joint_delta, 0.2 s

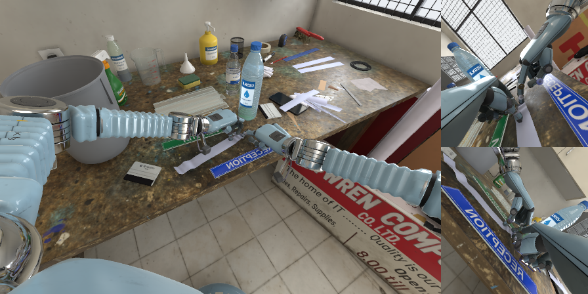R joints 60 42 -79 91 19 -24 45, 581 24 916, 25 -2 -97, 62 77 14, 0, tips 35 119 86, 32 167 127, 6 62 69, -9 58 63, -21 58 57. L joints 53 60 -76 92 7 -10 72, 602 125 930, 19 -13 -97, -80 55 -23, 0, tips 18 -70 127, 17 -105 126, 7 -69 80, -10 -63 68, -21 -60 60. Torso joints 480. Head 17 49. Camera 100 24 1436, 63 20 -75, 30 -95 0

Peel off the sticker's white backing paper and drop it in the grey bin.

R504499496499505498499500t500500500i500498501m500499500r500500500l500500501 L571507418498551495504507t498504500i498494501m500500502r500500504l501500503
